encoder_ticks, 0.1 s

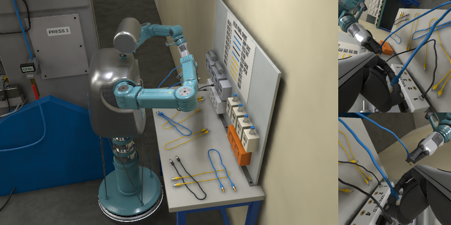R joints 105 30 -84 113 79 -56 -11, 469 13 254, 48 1 -88, -2 100 -1, 3, tips 19 34 106, 19 57 107, 7 46 62. L joints 95 65 -72 121 100 -60 -41, 458 187 256, 45 0 -90, -1 100 0, 2, tips 18 -34 106, 19 -57 108, 7 -45 62. Torso joints 319. Base. Camera 117 -1546 1245, 9 79 -61, 99 -13 -2
3240,2385,1088,3332,2942,1414,1921,3,19,34,106,19,57,107,7,46,62,3131,2784,1231,3426,3180,1362,1579,2,18,-34,106,19,-57,108,7,-45,62,319,0,0,2048

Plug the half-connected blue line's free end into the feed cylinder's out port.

3237,2269,1067,3227,2911,1438,1926,0,20,45,101,21,46,101,7,46,62,3107,2850,1248,3368,3265,1334,1444,0,19,-41,103,20,-49,103,7,-45,62,318,0,0,2048
